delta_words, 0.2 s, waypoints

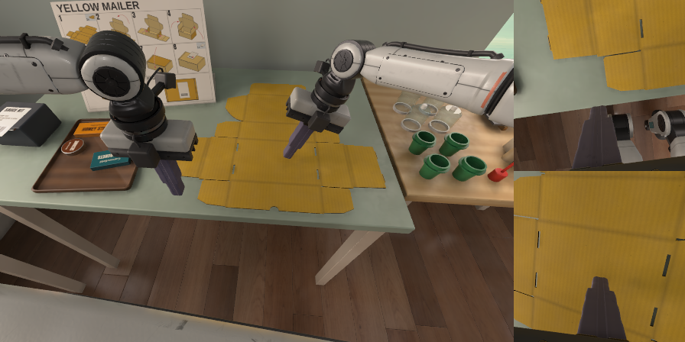R 83 442 398, -33 94 1, 94 33 -7, 0. L -165 396 258, 0 100 0, 100 0 -7, 0. Base. Head 8 53. Camera 482, 0 80 61, 100 0 0

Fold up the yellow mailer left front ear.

R left 2 down 31 near 13 tipaway 1 cw 1 tipright 1 open 1 L down 28 tipaway 0 open 1 B500500500 E500500
